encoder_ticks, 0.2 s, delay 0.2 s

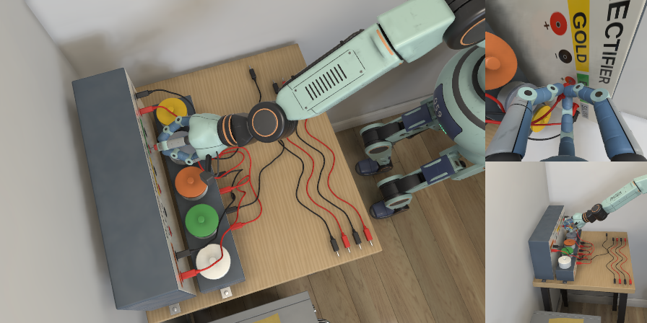R joints -7 36 81 74 -20 -31, 769 23 193, 85 -21 -48, 27 -61 74, 4, tips 0 -12 145, 4 1 141, -10 8 145. Torso joints 229. Camera 668 385 1026, -6 -33 -94, -97 22 -2
1963,2455,2965,2885,1823,1696,4,0,-12,145,4,1,141,-10,8,145,229

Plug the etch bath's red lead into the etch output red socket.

1963,2457,2962,2885,1824,1696,0,0,-2,140,-1,-2,138,1,-3,137,229
